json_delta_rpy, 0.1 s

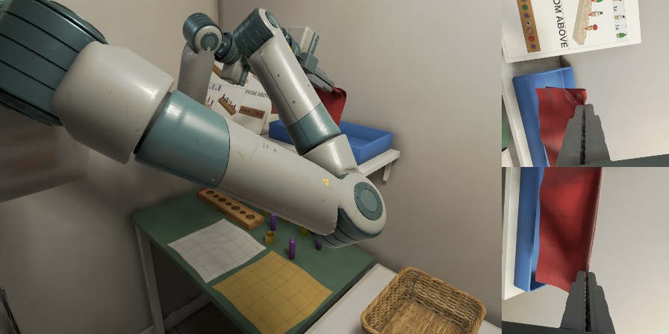R 646 -212 579, 90 0 -44, 44 0 90, 2. L 646 -40 579, 90 0 -44, 44 0 90, 2. Base. Camera -4 -648 705, 62 67 -41, 74 -68 0

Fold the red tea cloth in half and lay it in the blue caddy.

{"right": {"position": {"x": 6.2, "y": -0.8, "z": 0.9}, "rotation": {"roll": -0.2, "pitch": 0.6, "yaw": 0.2}, "grip": 0.00}, "left": {"position": {"x": 4.9, "y": -0.9, "z": -0.3}, "rotation": {"roll": -0.3, "pitch": 0.4, "yaw": 0.1}, "grip": 0.01}}
